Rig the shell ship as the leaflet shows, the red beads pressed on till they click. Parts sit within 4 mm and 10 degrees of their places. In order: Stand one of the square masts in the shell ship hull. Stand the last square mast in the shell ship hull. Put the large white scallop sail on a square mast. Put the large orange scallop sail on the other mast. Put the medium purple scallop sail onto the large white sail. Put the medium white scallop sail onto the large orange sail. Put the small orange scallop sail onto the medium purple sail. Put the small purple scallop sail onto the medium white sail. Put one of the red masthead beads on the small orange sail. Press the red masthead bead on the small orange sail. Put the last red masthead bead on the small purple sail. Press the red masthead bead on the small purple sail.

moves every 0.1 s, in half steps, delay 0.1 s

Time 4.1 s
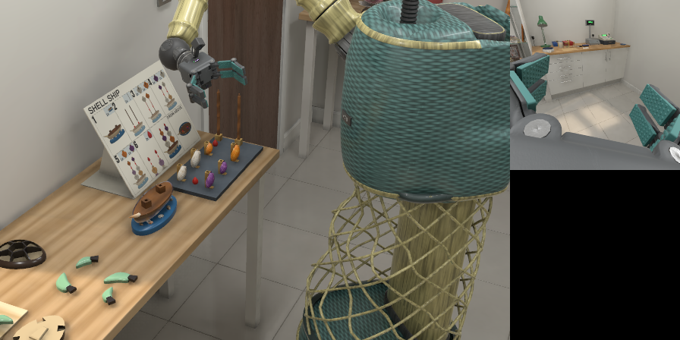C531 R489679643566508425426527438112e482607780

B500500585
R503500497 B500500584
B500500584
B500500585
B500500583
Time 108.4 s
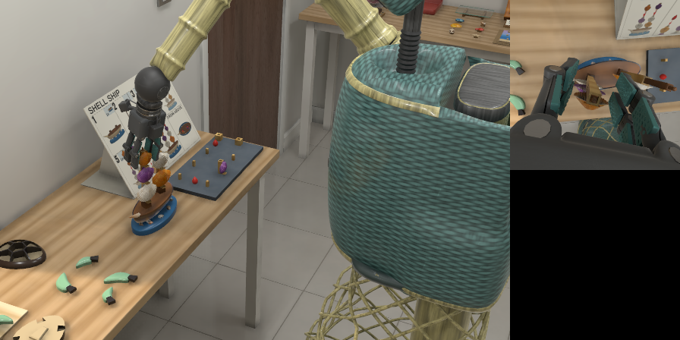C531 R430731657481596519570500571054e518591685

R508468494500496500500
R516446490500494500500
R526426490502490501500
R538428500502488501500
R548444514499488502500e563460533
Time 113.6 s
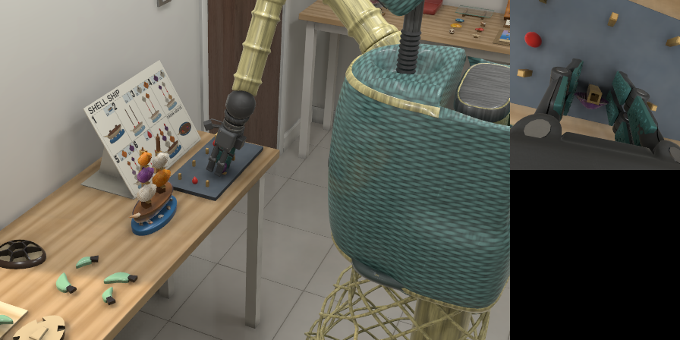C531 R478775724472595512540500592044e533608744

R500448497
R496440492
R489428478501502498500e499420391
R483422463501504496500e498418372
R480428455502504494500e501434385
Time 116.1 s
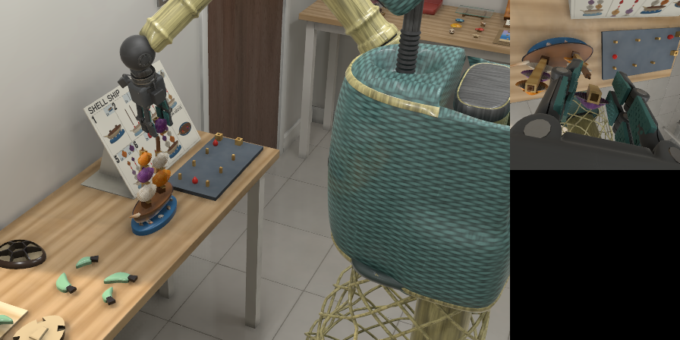C531 R439716675513596526566472569044e521591700

hold
hold
R492502504497500495500
R484502507494500492500
R481504508494502492500
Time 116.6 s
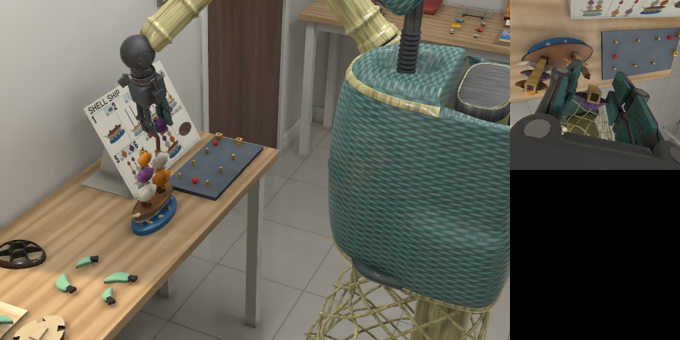C531 R438716675515596525566472570044e520594702

R485502506495502493500
R492502501
R497506500
R500510500
R500510500
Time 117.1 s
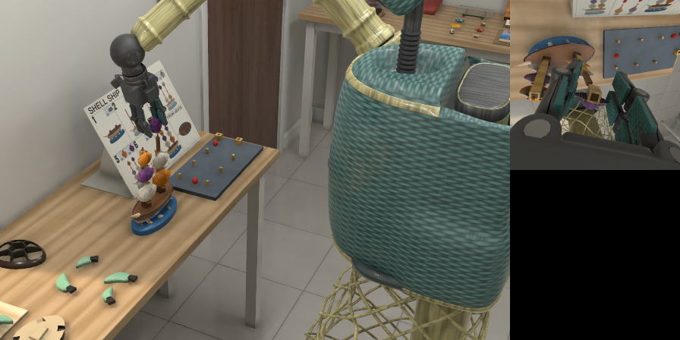C531 R435718676519596522565471570044e517597704

R498508499
R498506499
R497506500
R497508500
R498506499499500502500
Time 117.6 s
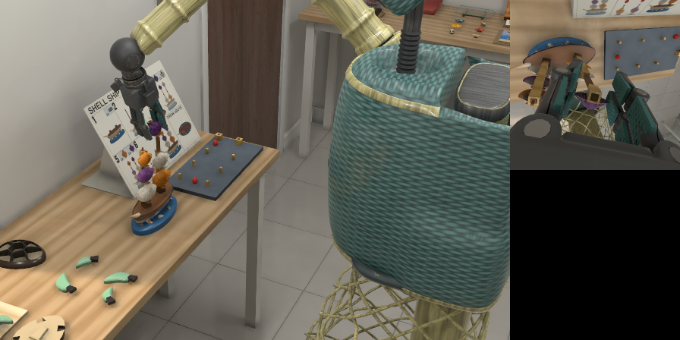C531 R434720676519596522565471570044e516598703

R501506498499500504500
R506502499500500516500
R508500499501500527500
R511500499501500534500
R511500499499500536500e549450475
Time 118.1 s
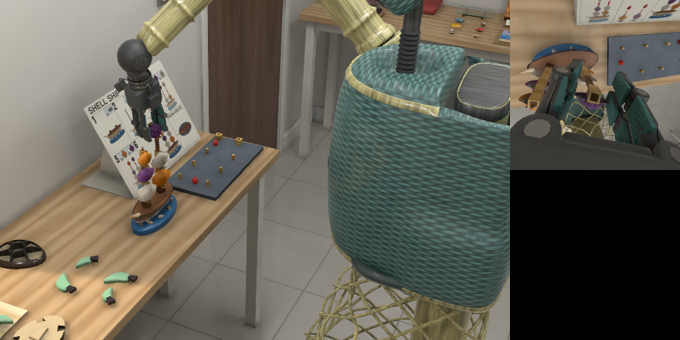C531 R435721676505597522569481570044e522592703

R511502499499500536500e547450461
R510502498501500534500e541454453
R508500499501500521500
R504498498
hold
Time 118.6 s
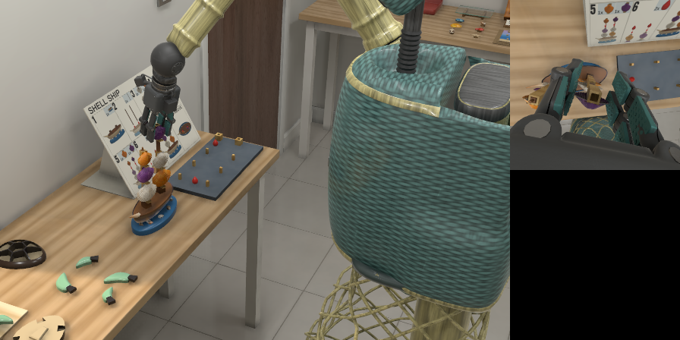C531 R438721676479595522571500570044e531582694

hold
hold
hold
hold
R499518502
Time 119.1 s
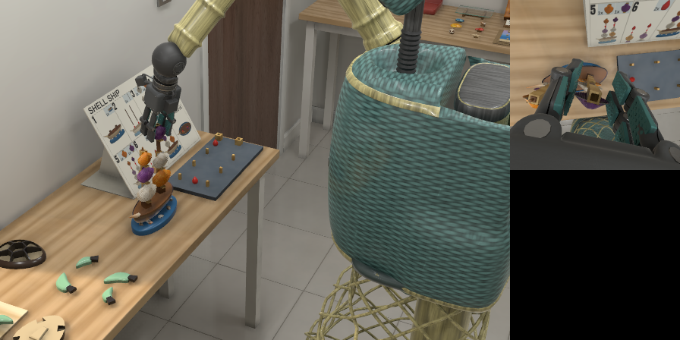C531 R438722676479595522571499570044e530582694

R499534502
R499538502
R500532500
R501524498
R501518498
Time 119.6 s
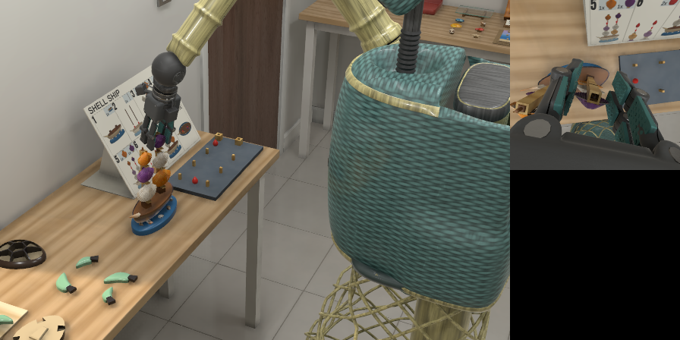C531 R438730677479595522571499570044e525586692

R500510500
hold
hold
R500502500500500500510
hold
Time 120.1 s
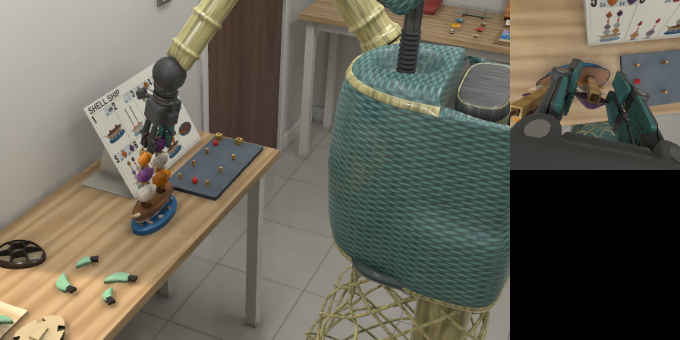C531 R438731677479595522571500570044e525586692

hold
hold
R505490497500498500500
R509470492500494500500
R516448490502490501500
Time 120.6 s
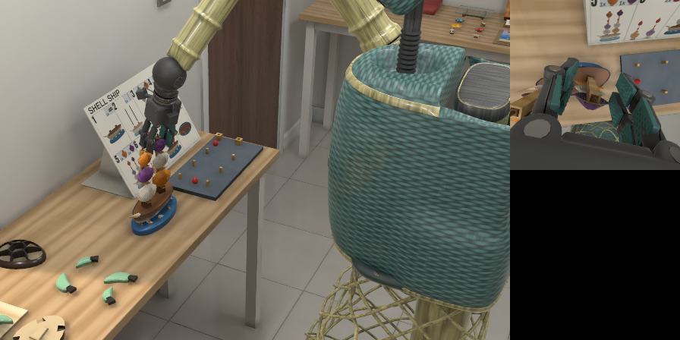C531 R438730676479595521570500571054e527585693

R524432489502486501500
R533432494502482501500
R542448508499476502500e568470543
R547478528499474502473e559480551
R549516548502474501500
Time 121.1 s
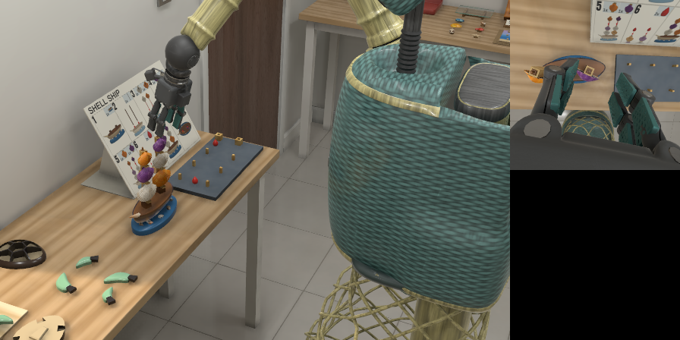C531 R448715677473595517555500583052e543577702

R544544559502474501500
R541562564502474501500
R535570565500472503500
R528574564500472503500
R519578559502472501500
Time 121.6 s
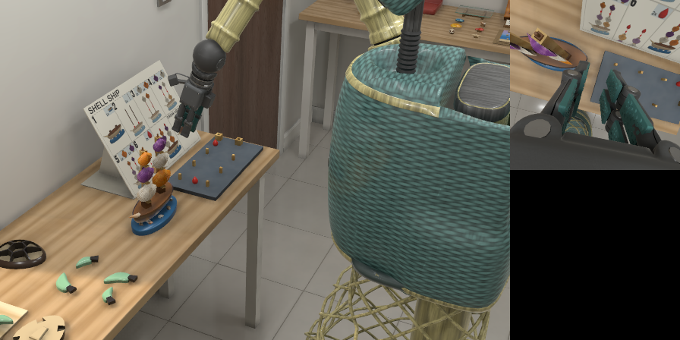C531 R458729693468594511534501594027e544580713

R511584553502472501500e447526485
R507584542502476501500e442532489
R505574525502482501500e461552551
R505568519502486501500
R503568518500490503500
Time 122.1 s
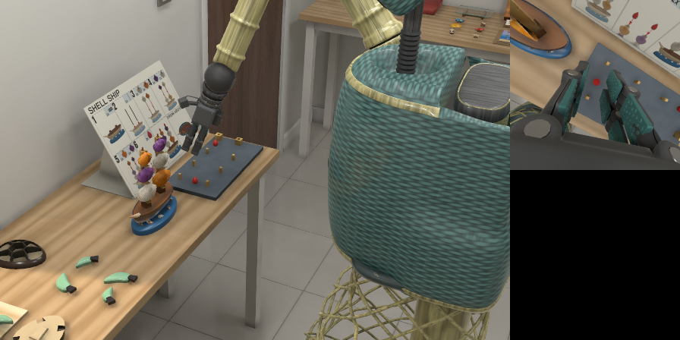C531 R460751704465594504513500599027e533592723

R501566511502494501500
R500556503500496500500
R500542500
R500524500
hold
